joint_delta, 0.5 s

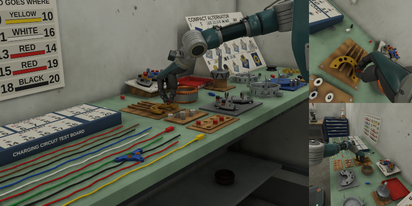R joints 82 42 -99 89 52 -53 59, 649 -146 34, -1 0 -100, 100 6 -1, 5, tips 15 36 125, 24 54 125, 6 57 126, -10 43 56, -22 42 51. Torso joints 709. Base. Camera -178 815 368, 66 -71 -27, -74 -67 -4

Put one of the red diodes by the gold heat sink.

R499497500500498499503495t499509497i500498499m500492496r500500500l500500500 B500500500
